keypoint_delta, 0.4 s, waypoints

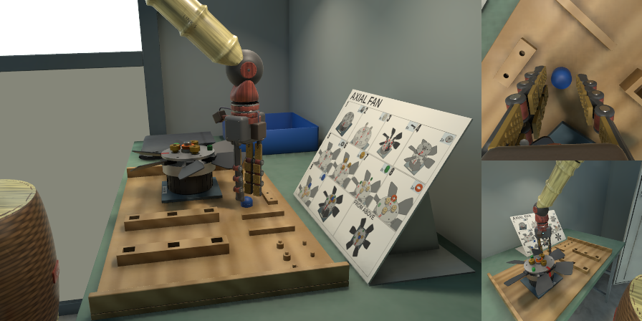R 4 336 921, -1 100 0, -62 0 -79, 38. Base. Camera 387, -1 28 96, 100 3 0

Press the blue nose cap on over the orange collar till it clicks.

R499516500501500500501500500 B500500500
